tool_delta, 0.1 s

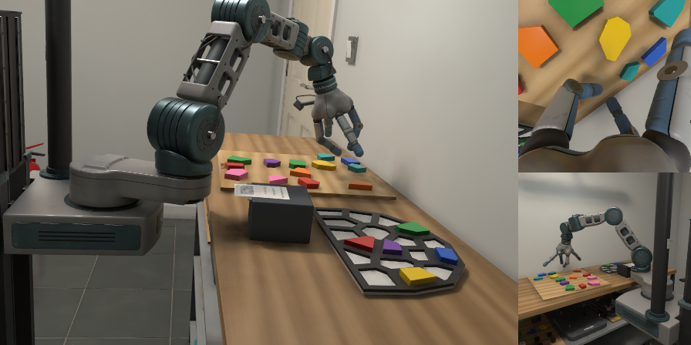R 247 269 1325, 41 91 6, 90 -41 16, 16, tips 0 -18 158, 124 0 138, 0 17 158, -124 0 138. Base. Camera 359, 2 26 97, 100 -9 0

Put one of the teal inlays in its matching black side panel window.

R563504502495500502499t500500500i500500500m500500501r500500500 B500500500
